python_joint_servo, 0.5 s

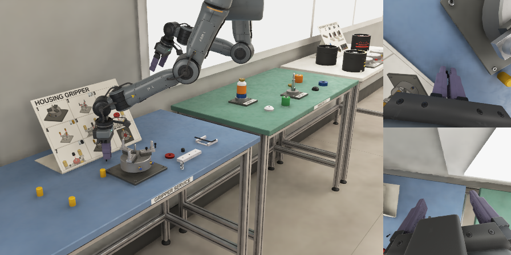R joints -13 -2 10 122 9 -83 -7, 427 -332 263, 43 -10 -90, -21 -98 0, 94. L joints 18 -3 4 52 12 -70 -5, 502 248 27, 0 0 -100, -16 99 0, 9. Torso joints 707. Base. Camera -79 1684 727, 15 -92 -36, -99 -16 -1
right.servo_j([-0.222, -0.039, 0.172, 2.130, 0.161, -1.453, -0.124])
right.gripper.move(0.094)
left.servo_j([0.315, -0.056, 0.066, 0.915, 0.203, -1.218, -0.080])
left.gripper.move(0.009)
torso.move(0.707)
base.move(0.000, 0.000, 0.000)

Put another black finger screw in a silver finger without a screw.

right.servo_j([-0.221, -0.040, 0.177, 2.131, 0.142, -1.453, -0.110])
left.servo_j([0.313, -0.056, 0.066, 0.920, 0.206, -1.220, -0.083])
left.gripper.move(0.000)
torso.move(0.750)
